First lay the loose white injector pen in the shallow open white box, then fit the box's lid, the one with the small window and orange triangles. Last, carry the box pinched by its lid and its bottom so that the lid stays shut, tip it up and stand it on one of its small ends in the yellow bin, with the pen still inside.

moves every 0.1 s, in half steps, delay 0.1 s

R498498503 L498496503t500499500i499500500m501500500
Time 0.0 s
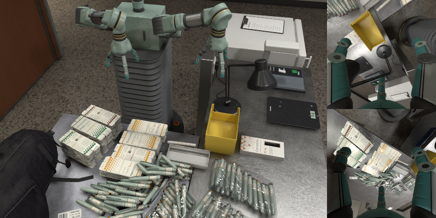C543 R449699539500600500597500475142t500418647i571541647m429541647e402660589 L554694532500600500403500525142t500582647i571459647m429459647e496660563

R493498507 L498498503500502500500t500495500i496503500m504503500
R487498513 L497498505501506503500
R470498523 L496502509504512508500t500495500i496502500m504502500
R450498534 L495504514507520512500t500496500i497502500m503502500
R429498544 L493508517511528515500t500497501i494503502m506503502
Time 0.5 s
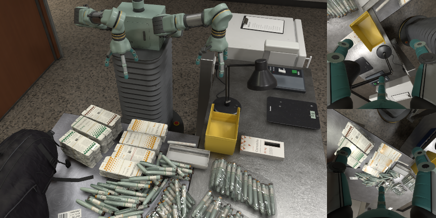C543 R447699540500600500597500475142t500418647i571541647m429541647e400659589 L554695532498600501404498528138t500577647i567462647m433462647e496659564

R415498553 L492510519512534518500t500486503i480511504m520511504
R407498558 L492514519514538519500t500498501i495503501m505503501
R405498561 L494514515514540519500t500489502i485508502m515508502
R405496561 L495516511515542517500t500507498i510494497m490494497
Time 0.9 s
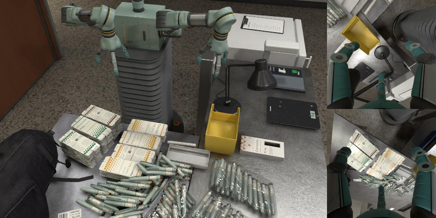C543 R432699550500600500597500475142t500418647i571541647m429541647e377659595 L552697535488599511413484547113t500568649i555468650m445468650e502653566

R405496561 L494518505513542516500
R405498561 L494520501513542513500
R405498561 L493520495511542512500
R409498559 L492522490510544510500
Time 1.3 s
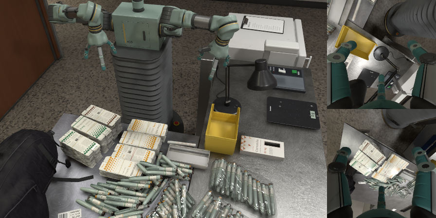C543 R416699560500600500597500475142t500418647i571541647m429541647e360660603 L552701536483596523430472566130t500574647i563464647m437464647e507652567

R418498553 L493524485507546507500e521512490
R436498541 L492528480505546506500e515518489
R455498530 L492534473504546505500e510524485
R476498517 L488540468501546503500e501532477
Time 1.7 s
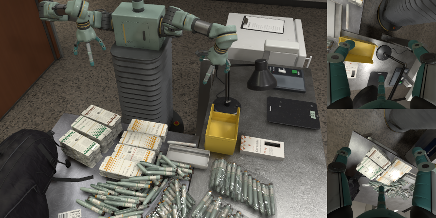C543 R402699568500600500597500475142t500418647i571541647m429541647e349661612 L550705533486594532452466581131t500574647i563463647m436463647e510654565

R489498509 L486546461496546502500e490536476
L476554457492546502500e477538477
L468562454490546500500
L457570453486544500500
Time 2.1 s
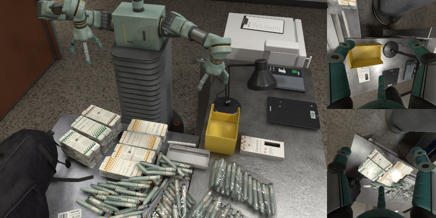C543 R400699570500600500597500475142t500418647i571541647m429541647e348661613 L548714526494594533477467591131t500574647i564463647m436463647e506660562

L446576451481542499500
L435584453477538501500
L425588458474534502500e419538495
L416588464472528502500e414536502
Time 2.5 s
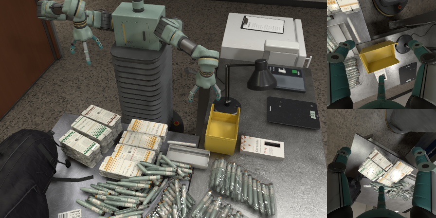C543 R400699570500600500597500475142t500418647i571541647m429541647e348661613 L538729517501597523501477597131t500574647i564463647m436463647e494667560

L412584469472524502500e412534508
L417576477473518504500
R501498503 L425566482476516503500
L442550489482510502500
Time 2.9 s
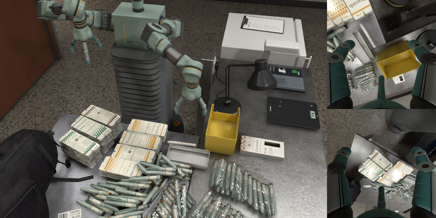C543 R400699570500600500597500475142t500418647i571541647m429541647e348661613 L523743511501600507515493599131t500574647i564463647m436463647e479672562

L460534495487508501500
L479516498
L492506502
L499500502
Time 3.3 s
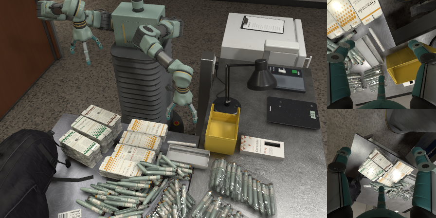C543 R400699570500600500597500475142t500418647i571541647m429541647e348661613 L517750509501600500519500598131t500574647i564463647m436463647e474675563

hold
hold
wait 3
R502496504 L501494506
hold
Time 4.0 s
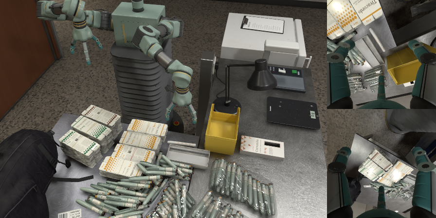C543 R400699570500600500597500475142t500418647i571541647m429541647e348661613 L516750509500600500520500598131t500574647i564463647m436463647e474675563

hold
R502496504
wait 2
L502500501
R501506503e502516494 L502508501e508510496
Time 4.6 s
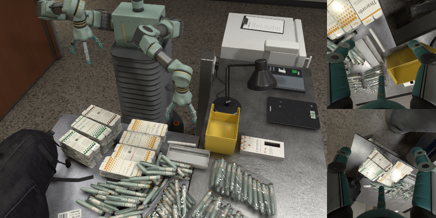C543 R400699570500600500597500475142t500418647i571541647m429541647e348661613 L516749509500600500520500598131t500574647i564463647m436463647e473674564

R501522503e502530494 L502522501e507524497
R501540503e501548496 L501538503e505542496
R501554503e501556496 L501552503e502560497
R501562503e499562494 L501560503e502566494
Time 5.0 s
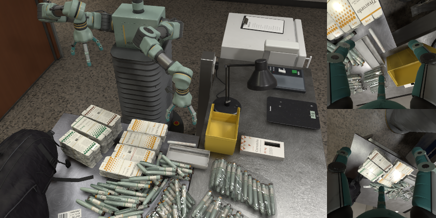C543 R400704570500600500597500475142t500418647i571541647m429541647e348667612 L516754509500600500520500598131t500574647i564463647m436463647e474680563

R502558504e499560494 L501558503e502564494
R502550504e501554496 L501550503e502558497
R502548504e502552497 L501548503e502556497
R501546503e504550498 L501544503499500502500e504554498
